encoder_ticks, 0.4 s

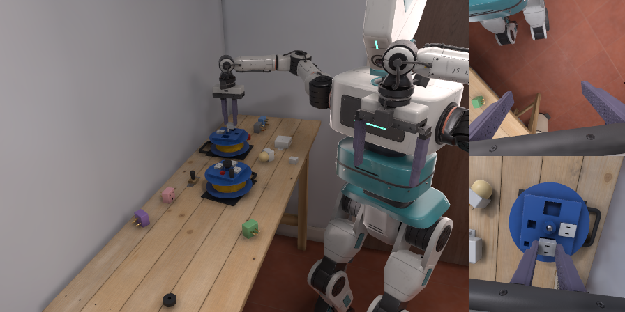R joints 85 129 -82 91 -87 93 -67, 98 -692 127, 0 0 -100, 49 -87 0, 31. L joints 140 40 -103 110 132 -96 68, 337 158 325, 0 0 -100, 0 100 0, 128. Torso joints 323. Base. Camera 1082 537 794, -55 -69 -47, -75 65 -7
3013,3514,1110,3086,1061,3112,1287,31,3645,2509,873,3305,3552,950,2821,128,323,0,0,2048

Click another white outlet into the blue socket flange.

3017,3515,1077,3089,1058,3083,1287,0,3645,2509,873,3305,3552,950,2821,128,323,0,0,2048
